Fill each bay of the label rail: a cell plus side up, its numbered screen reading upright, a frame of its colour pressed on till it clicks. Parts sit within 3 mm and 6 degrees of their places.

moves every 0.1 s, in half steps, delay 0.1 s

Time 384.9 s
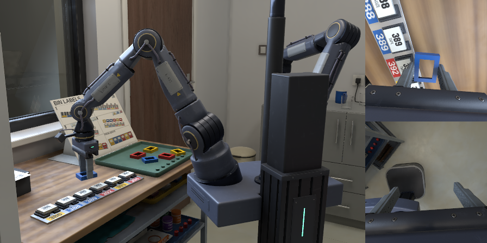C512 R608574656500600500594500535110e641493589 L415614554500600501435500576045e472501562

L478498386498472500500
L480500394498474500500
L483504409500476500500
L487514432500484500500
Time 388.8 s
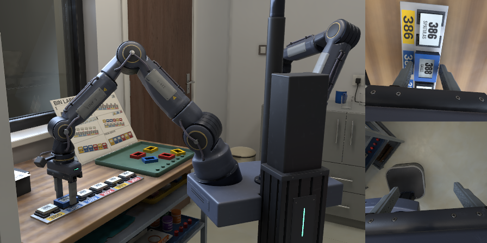C512 R607574656500600500594500535110e641493589 L408621523500600500417500556053e457512556

L513460517500506500500
L526466536500514500500
L539480561500522500500
L549492581500528500500
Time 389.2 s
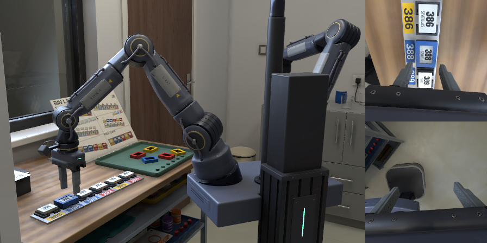C512 R607574656500600500594500535110e641493589 L412614528500600500421500562053e464506556

L555498592500532500500
L557498593500534500500
L559498595500534500500
L560498598500534500500
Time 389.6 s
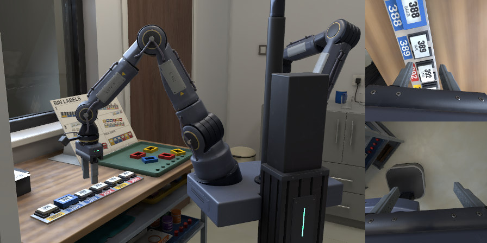C512 R607574656500600500594500535110e641493589 L424614549500600500439500579053e475498555

L557500593500534498500e533484500
L559500595502536498500e526488503
L559498595502534500500
L558498597500534500500
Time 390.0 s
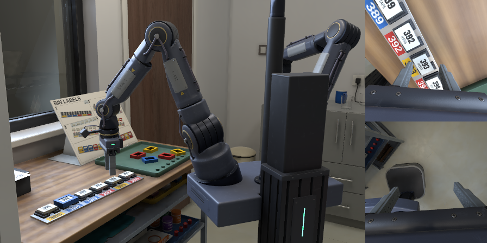C512 R608574656500600500594500535110e641493589 L437614569500600500462500592053e483494554

L558500597500534500500
L560500598500534498500
L559498595502534498500
L558498597502536500500
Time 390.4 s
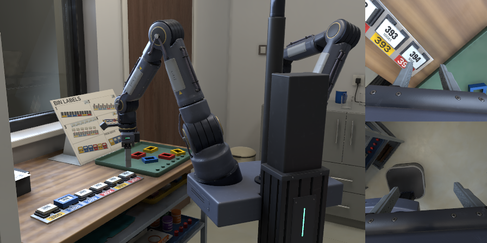C512 R608574656500600500594500535110e641493589 L450614591500600499487501599053e486493559

L559498595500534500500
L559498595500534498500
L558500597502534498500
L559500595502534500500
